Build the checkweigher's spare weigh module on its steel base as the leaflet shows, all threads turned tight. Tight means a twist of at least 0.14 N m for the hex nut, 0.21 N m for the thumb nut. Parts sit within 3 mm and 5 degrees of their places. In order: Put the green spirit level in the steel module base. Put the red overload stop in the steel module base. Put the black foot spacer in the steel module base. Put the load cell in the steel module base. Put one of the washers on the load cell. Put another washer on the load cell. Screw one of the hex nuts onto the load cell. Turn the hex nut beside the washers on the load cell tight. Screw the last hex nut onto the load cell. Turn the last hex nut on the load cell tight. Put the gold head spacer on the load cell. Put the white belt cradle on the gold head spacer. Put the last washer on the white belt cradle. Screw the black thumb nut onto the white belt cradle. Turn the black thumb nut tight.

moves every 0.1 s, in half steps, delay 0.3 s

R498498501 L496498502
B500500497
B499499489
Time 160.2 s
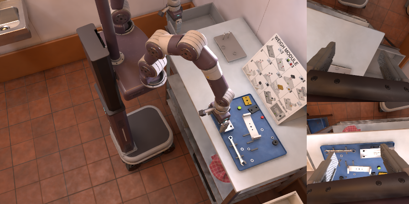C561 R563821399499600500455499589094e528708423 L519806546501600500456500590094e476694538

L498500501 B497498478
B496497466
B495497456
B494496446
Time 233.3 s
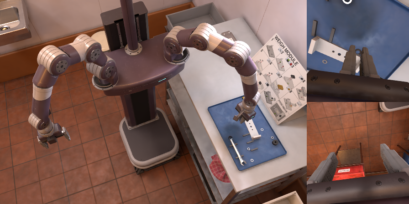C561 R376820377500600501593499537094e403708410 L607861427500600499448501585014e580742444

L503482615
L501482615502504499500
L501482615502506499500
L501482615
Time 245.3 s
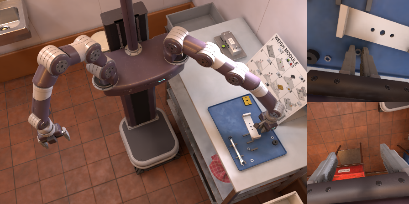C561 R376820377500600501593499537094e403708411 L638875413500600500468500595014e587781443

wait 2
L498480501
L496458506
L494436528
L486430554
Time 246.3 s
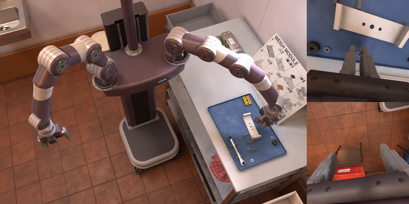C561 R376820377500600501593499537094e403708411 L636863420501600499468501595014e589759447

L475482613
L474480613
L473480612
L473480612
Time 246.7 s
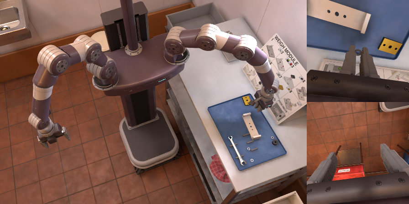C561 R376820377500600501593499537094e403708411 L632859443501600499468501595014e590746459

L474482613
L474482613
L475482613
L475482613
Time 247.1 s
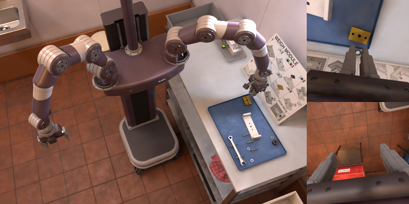C561 R376820377500600501593499537094e403708411 L626855466501600499468501595014e590738474

L475482613
L475482613
L475482611501500502500
L475482611
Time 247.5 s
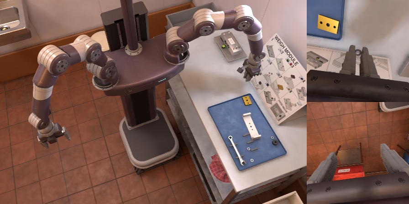C561 R376820378500600501593499537094e403708411 L622852489501600499468501595014e587733489

L475482613
L475480613
L475480613
L475482613
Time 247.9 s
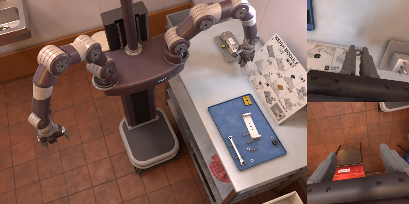C561 R376820378500600501593499537094e403708411 L617848512500600499468501595014e583731504

L477482612
L477482612
L477482612
L475482613502500499500
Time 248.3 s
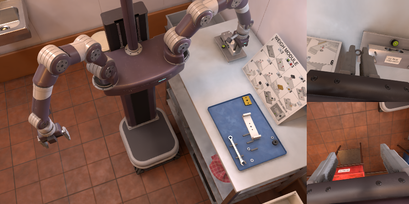C561 R376820378500600501593499537094e403708411 L612844536500600499468501595014e577730517

L475484613
L476488610
L479510597
L483534578
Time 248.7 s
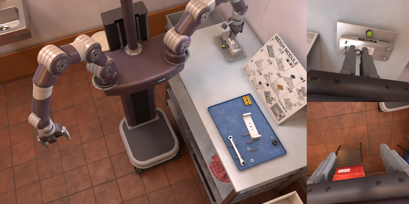C561 R376820378500600501593499537094e403708411 L607841559500600499468501595014e571733529

L491546545
L497542517
L501524502
L499508498
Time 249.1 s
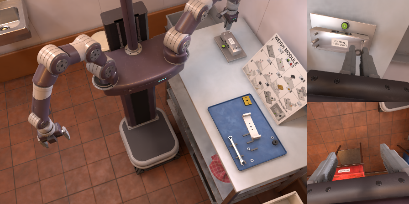C561 R376820378500600501593499537094e403708411 L603845577500600499468501595014e568744538

hold
hold
hold
hold
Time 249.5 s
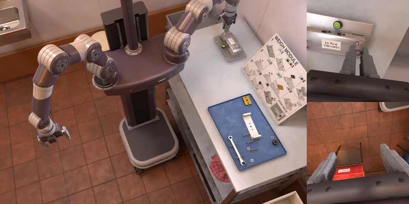C561 R376820378500600501593499537094e403708411 L603849578500600500468500595014e569746539

L501498497
hold
L500498496
hold
hold
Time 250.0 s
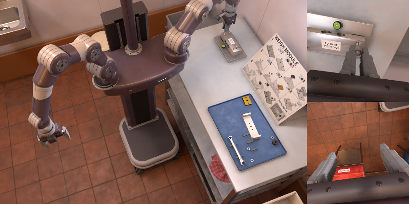C561 R376820378500600501593499537094e403708411 L603849578500600500468500595014e569746539

hold
L499510498
L499522498
L497526499
L499520498
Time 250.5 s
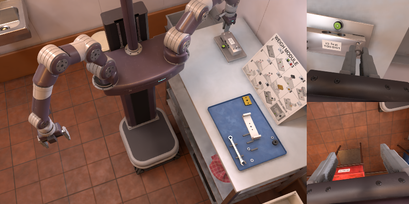C561 R376820378500600501593499537094e403708411 L603850578500600500468500595014e569747539

L499516498500500500500
L499512498
L499510498
L499510498
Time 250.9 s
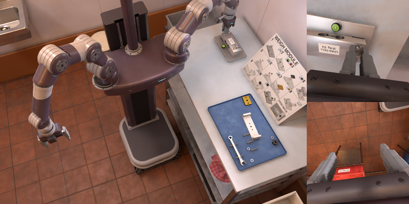C561 R376820378500600501593499537094e403708411 L602855578500600500468500595014e569751539

hold
hold
hold
L499502498
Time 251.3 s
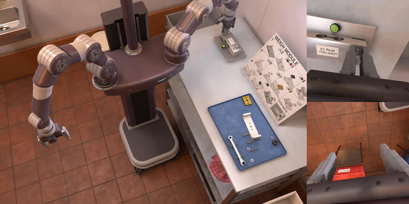C561 R376820378500600501593499537094e403708411 L602857578500600500468500595014e570752540

L499506498
L499508498
L499508498
hold
L499502498
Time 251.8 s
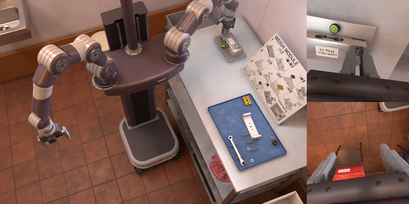C561 R376820378500600501593499537094e403708411 L602858578500600500468500595014e570753540

hold
hold
L499498498500500500511
hold
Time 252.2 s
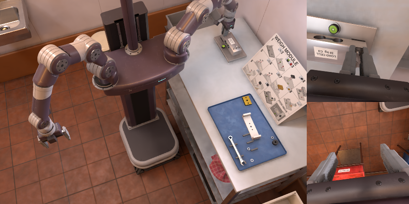C561 R376820378500600501593499537094e403708411 L602859578500600500468500595014e570754540

hold
hold
L499494498
L499478498
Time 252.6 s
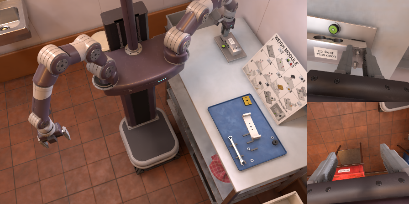C561 R376820378500600501593499537094e403708411 L602859578500600500468500595025e570754540

L500458496500500500503
L503434483
L502424463500502500500
L504446431500504500500
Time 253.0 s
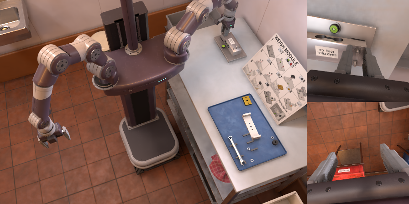C561 R376820378500600501593499537094e403708411 L602855578500600500468500595029e569751539

L505476402498506501500
L506500386498508501500
L506508386498508501500
L507510387500506500500
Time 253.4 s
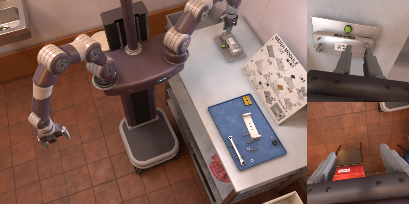C561 R376820378500600501593499537094e403708411 L603845565500600500471500596028e570736532

L507510387500506500500
L506510386498508501500
L504510386498508501500
L504510386498506501500
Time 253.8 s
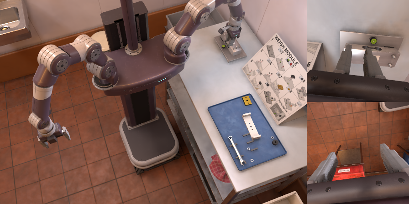C561 R376820378500600501593500537094e403708411 L605847542500600501475499597028e574731520

L507512387498506501500
Re501500502 L507512387498508501500e530496434
L505512388498508501500
L507510387499506498500
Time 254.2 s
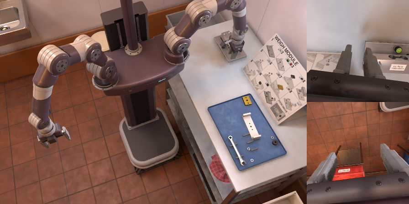C561 R376820378500600501593499537094e403708411 L606849518500600501480499598028e579729506

L507512387499506498500
L507510387497508499500
L505512388498508501500
L508512389498508501500
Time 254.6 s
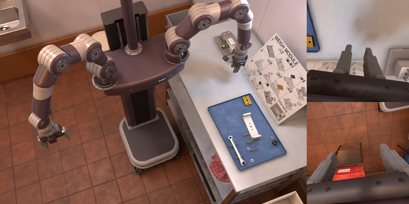C561 R376820378500600501593499537094e403708411 L608852494500600501485499599028e584729490

L508512389497506499500
L508510389497506499500
L509510388497508499500
L508512389497508499500
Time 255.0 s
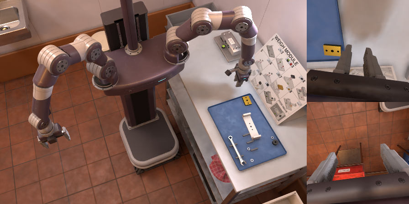C561 R376820377500600501593499537094e403708411 L609854471499600501490499600028e586732474

L507512387497506499500
L507512387498506501500
L509510388498508501500
L509512388497508499500
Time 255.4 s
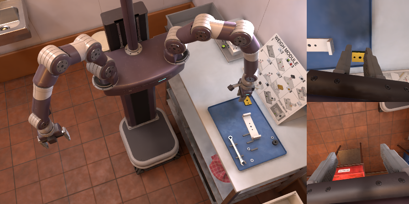C561 R376820377500600501593499537094e403708411 L610857448500600501495499600028e584736457

L509512388497508499500
L507512387497506499500
L507510387497506499500
L508512389499508498500
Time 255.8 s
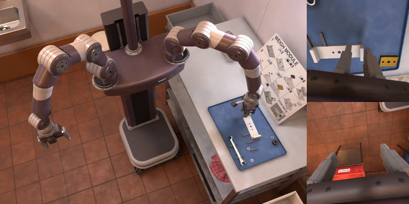C561 R376820377500600501593499537094e403708411 L612859424499600501501499600028e581743443

L509512388499508498500
L509514393497506499500
L508516403497506499500
L505522433
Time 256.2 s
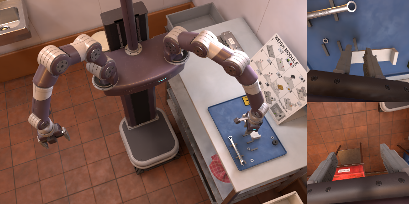C561 R376820377500600501593499537094e403708411 L613862401500600501506499600028e577754431

L502526463497502499500
L502518486
hold
hold
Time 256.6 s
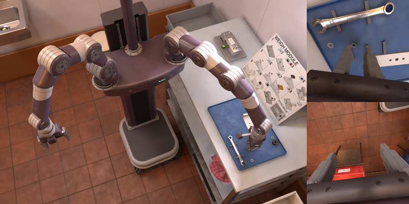C561 R376821377500600501593499537094e403708411 L614866386500600501508499600028e575768425

hold
hold
hold
L499500503
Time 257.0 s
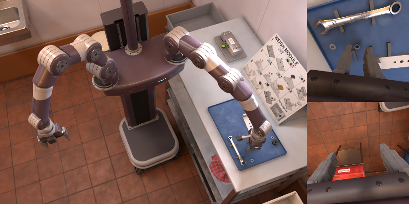C561 R376820377500600501593499537094e403708411 L614867385500600500508500600028e575769425

L500500504
hold
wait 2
L496504502500500500497
L494510501
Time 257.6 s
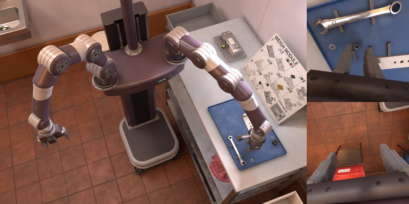C561 R376820377500600501593499537094e403708411 L614867385500600500508500600028e575769425

L493514499
L494516501
L494516501
L496518502
L498520501
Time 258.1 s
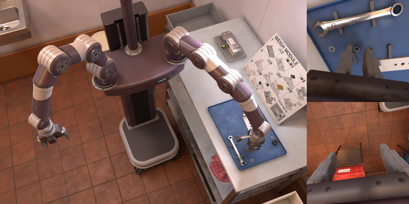C561 R376820377500600501593499537094e403708411 L613870385500600500508500600025e574772425

L498518501
hold
L501502502
hold
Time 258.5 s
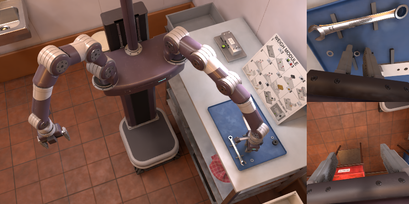C561 R376820377500600501593499537094e403708411 L613875385500600500508500600025e574776425

hold
L498498501500500500475
hold
hold
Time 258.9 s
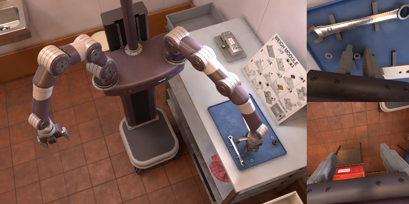C561 R376820377500600501593499537094e403708411 L613875385500600500508500600025e574777425

hold
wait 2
L501478502
L501456506
L500436527500492500500
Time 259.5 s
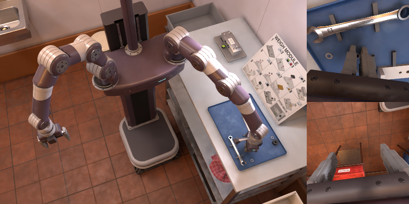C561 R376820377500600501593499537094e403708411 L612875385500600500508500600012e574777425

L497434553501482502500
L498446581501472502500
L498468599501464502500
L499480610501462502500
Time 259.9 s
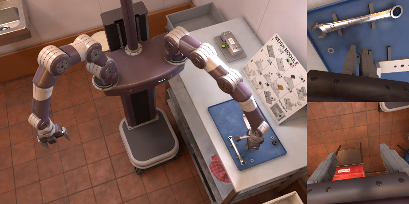C561 R376821377500600501593499537094e403708411 L613866388501600500505500600012e575761427

L499484610503462501500
L499486610503462501500
L496486609503460501500
L496486609503460501500
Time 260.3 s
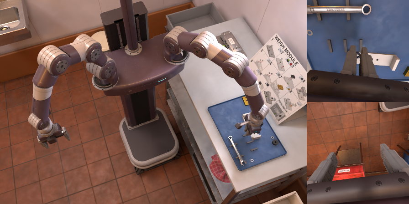C561 R376820377500600501593499537094e403708411 L613860408500600499480501598012e579747437

L497486611502462499500
L499486610500462500500
L499486610501462502500
L498486608503462501500
